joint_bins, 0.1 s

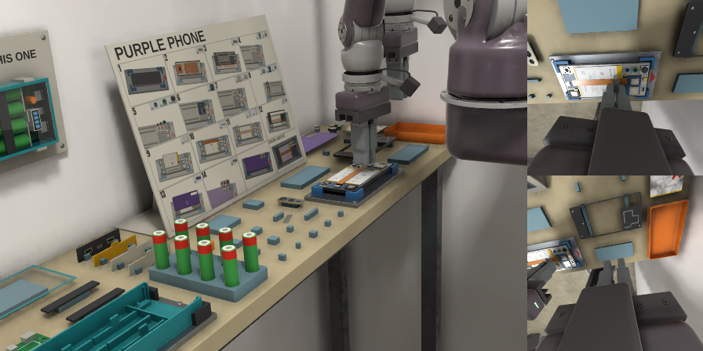R joints 12 13 31 111 0 26 -12, 370 -256 127, -1 0 -100, 0 -100 0, 12. L joints -41 36 27 93 0 24 29, 356 -68 50, 0 0 -100, -22 -97 0, 8. Torso joints 773. Base. Camera -137 954 394, 54 -78 -31, -83 -55 -7

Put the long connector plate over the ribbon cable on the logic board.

128 128 128 128 128 128 128 32 127 130 127 125 131 130 139 14 128 128 128 128
